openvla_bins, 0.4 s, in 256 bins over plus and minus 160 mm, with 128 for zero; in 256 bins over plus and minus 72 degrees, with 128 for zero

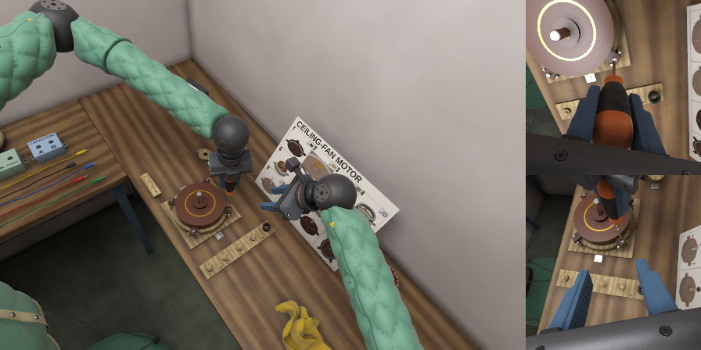R 20 61 811, -63 10 77, 53 -68 51, 46. L -96 23 907, -11 57 82, 97 -12 21, 29. Base. Camera 1801, 10 -56 -82

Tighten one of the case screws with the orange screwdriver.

128 128 128 128 128 128 108 128 131 135 125 145 152 44 128 128 128
